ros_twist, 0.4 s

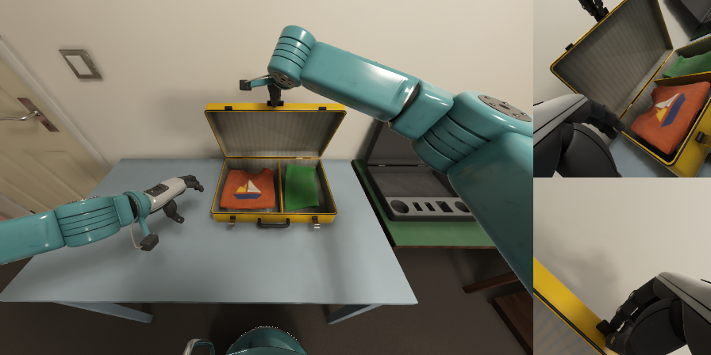R 675 -18 361, 37 1 -93, 93 3 37, 3, tips 15 39 123, 21 58 123, 4 56 126. L 446 220 168, 29 -11 -95, -88 35 -31, 83, tips 15 2 124, 21 -96 125, 4 -96 126. Base. Head 1 46. Camera 151 1 579, 70 1 -72, 1 -100 0

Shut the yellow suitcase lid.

right_twist: {linear: {x: -0.103, y: 0.002, z: -0.043}, angular: {x: 0.00, y: -0.35, z: 0.00}}
right_gripper: {position: 0.000}
right_thumb: {thumb_x: 0.000, thumb_y: 0.000, thumb_z: 0.000}
right_index: {index_x: 0.000, index_y: 0.000, index_z: 0.000}
right_middle: {middle_x: 0.000, middle_y: 0.000, middle_z: 0.000}
left_twist: {linear: {x: -0.015, y: -0.021, z: -0.025}, angular: {x: -0.05, y: -0.16, z: 0.05}}
left_gripper: {position: 0.090}
left_thumb: {thumb_x: 0.000, thumb_y: 0.000, thumb_z: 0.000}
left_index: {index_x: 0.000, index_y: 0.000, index_z: 0.000}
left_middle: {middle_x: 0.000, middle_y: 0.000, middle_z: 0.000}
cmd_vel: {linear: {x: 0.000, y: 0.000}, angular: {z: 0.000}}
head: {pan: 0.00, tilt: 0.00}
